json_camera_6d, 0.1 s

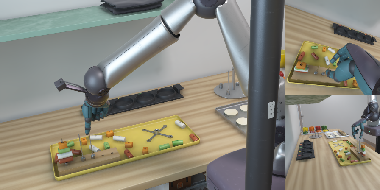R -171 101 1117, -17 90 40, -5 -41 91, 11, tips 15 29 125, 15 65 125, 6 43 74, -10 40 66, -21 39 60. Base. Camera 1498, -9 -91 -41
{"arm": {"position": [-0.171, 0.101, 1.117], "rotation": [-0.985, -0.134, -0.112, -0.048, -0.410, 0.911], "gripper": 0.011, "thumb": [0.015, 0.029, 0.125], "index": [0.015, 0.065, 0.125], "middle": [0.006, 0.043, 0.074], "ring": [-0.010, 0.040, 0.066], "little": [-0.021, 0.039, 0.060]}, "base": [0.000, 0.000, 0.000]}

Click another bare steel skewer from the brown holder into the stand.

{"arm": {"position": [-0.167, 0.132, 1.131], "rotation": [-0.984, -0.139, -0.109, -0.043, -0.410, 0.911], "gripper": 0.010, "thumb": [0.015, 0.028, 0.125], "index": [0.015, 0.065, 0.125], "middle": [0.006, 0.043, 0.074], "ring": [-0.010, 0.040, 0.066], "little": [-0.021, 0.039, 0.060]}, "base": [0.000, 0.000, 0.000]}
